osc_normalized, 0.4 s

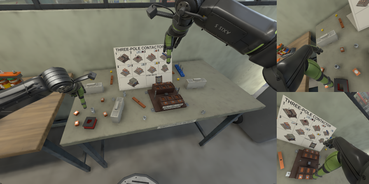R 580 -80 325, 0 0 -100, 100 0 0, 96, tips 15 -12 123, 21 106 124, 4 106 125, -13 107 122, -28 104 102. L 442 329 133, -2 -3 -100, -86 -51 3, 96, tips 15 12 123, 23 -106 124, 6 -106 125, -10 -40 66, -21 -39 60. Base. Camera 105 9 536, 71 7 -70, 9 -100 0

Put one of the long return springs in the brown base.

[0.000, 0.000, 0.000, 0.000, 0.000, 0.000, -1.00, 0.000, 0.000, 0.000, 0.000, 0.000, 0.000, 0.000, 0.000, 0.000, 0.000, 0.000, 0.000, 0.000, 0.000, 0.000, 0.024, -0.046, -0.001, 0.032, -0.014, -0.024, -1.00, 0.000, 0.000, 0.000, 0.000, 0.000, 0.000, 0.000, 0.000, 0.000, 0.000, 0.000, 0.000, 0.000, 0.000, 0.000, 0.000, 0.000, 0.000]
